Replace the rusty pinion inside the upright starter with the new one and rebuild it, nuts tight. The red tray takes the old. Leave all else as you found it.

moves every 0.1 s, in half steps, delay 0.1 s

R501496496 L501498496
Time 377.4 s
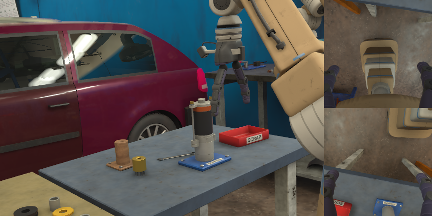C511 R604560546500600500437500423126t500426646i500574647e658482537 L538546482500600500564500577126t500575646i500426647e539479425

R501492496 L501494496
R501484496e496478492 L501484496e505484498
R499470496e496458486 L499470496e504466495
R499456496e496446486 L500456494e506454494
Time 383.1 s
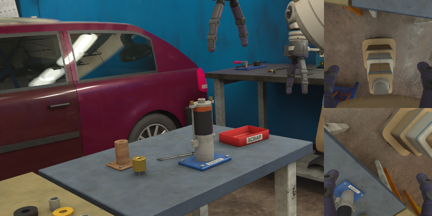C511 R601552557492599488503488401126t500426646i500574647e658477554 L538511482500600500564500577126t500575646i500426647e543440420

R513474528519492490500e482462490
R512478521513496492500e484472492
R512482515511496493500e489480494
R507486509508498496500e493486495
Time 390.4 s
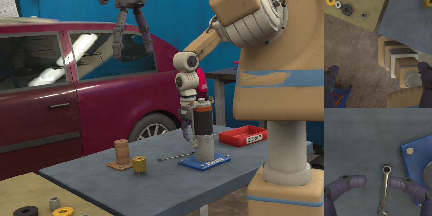C511 R521607613500600500531500405028t500477630i500522631e560502628 L484511482500600500543500590126t500575646i500426647e503437428

hold
R502498501 L503496497
R501496503
L503496497
hold
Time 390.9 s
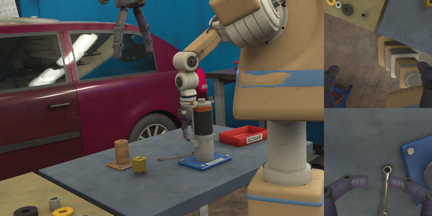C511 R520606614500600500531500405027t500478630i500522631e560501628 L484510482500600500543500590126t500575646i500426647e503437428

R503498499
hold
R504504495
R505514487
R507522479
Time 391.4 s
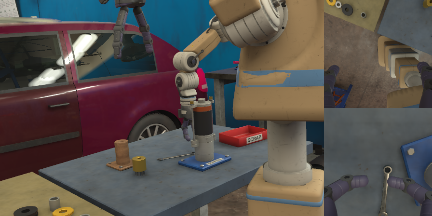C511 R521608613500600500531500405027t500478630i500522631e560503627 L484510482500600500543500590126t500575646i500426647e503437428

R508528477500502500500
R507530481
R503526491
R502518501500496500500
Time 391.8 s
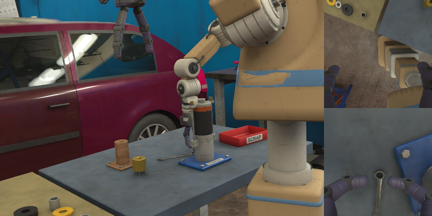C511 R522614609500600500530500405027t500478630i500522631e558508626 L484510482500600500543500590126t500575646i500426647e503437428

R499510508500492500500e504518499
R497504514502490501500
R498504518502488501500
R499504515
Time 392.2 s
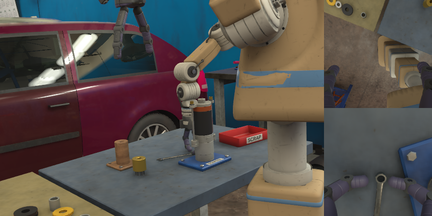C511 R521616611500600500536500407029t500478630i500523631e559510626 L484510482500600500543500590126t500575646i500426647e504437428

R500502506502496501500
hold
hold
hold
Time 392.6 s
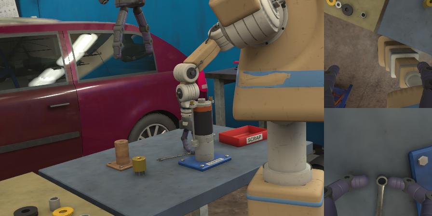C511 R521617613500600501539500408027t500478630i500522631e559510625 L484510482500600500543500590126t500575646i500426647e504437428

R504498495
R505498493500502500500
R505500491
R505500491
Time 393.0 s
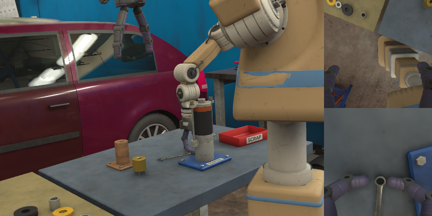C511 R521617612500600501538500407026t500478630i500521631e559510625 L484510482500600500543500590126t500575646i500426647e504437428

R505500491
R505500493500502500500i500504501
hold
Ri500506502
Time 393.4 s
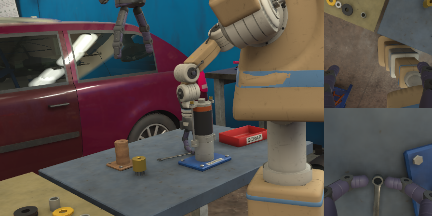C511 R521617611501600500537500407023t500478630i500517629e559510626 L484510482500600500543500590126t500575646i500426647e504437428

Rt500505500i500498502
Rt500506500
Ri500497501
Rt500504500i500496501
